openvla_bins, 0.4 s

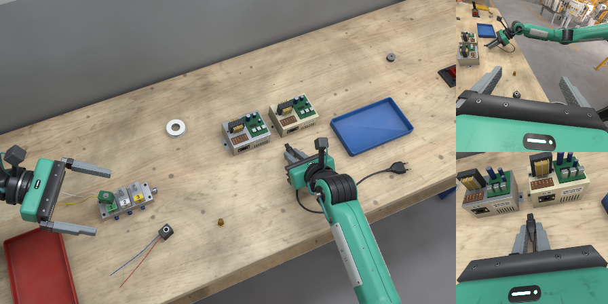R 170 8 1065, -32 -38 87, 92 -35 19, 16. L -249 93 767, 95 22 23, -7 85 -53, 110. Camera 978, 1 -46 -89

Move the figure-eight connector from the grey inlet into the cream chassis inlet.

148 111 138 128 128 128 0 128 128 128 128 128 128 255
